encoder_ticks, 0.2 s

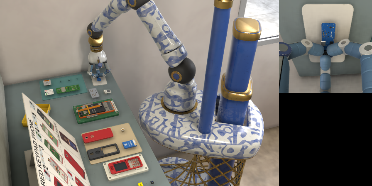R joints 19 32 -4 105 3 43 -21, 482 -170 12, 0 0 -100, 100 -7 0, 7, tips 0 -11 132, 10 5 132, -11 6 132. Torso joints 449. Base. Camera -25 1240 1000, 17 -79 -59, -98 -21 0
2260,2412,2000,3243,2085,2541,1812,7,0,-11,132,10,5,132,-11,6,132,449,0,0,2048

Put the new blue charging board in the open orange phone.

2260,2413,2000,3243,2085,2541,1812,0,0,-8,130,5,2,129,-5,3,129,449,0,0,2048
